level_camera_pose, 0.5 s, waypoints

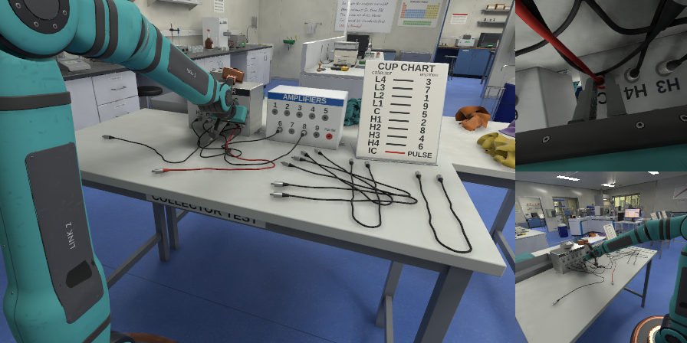R -54 311 1040, 28 56 78, -94 0 34, 13. Camera 364, 1 43 90, 100 -3 0
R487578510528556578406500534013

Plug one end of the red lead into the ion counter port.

R487578510528556578406500534023
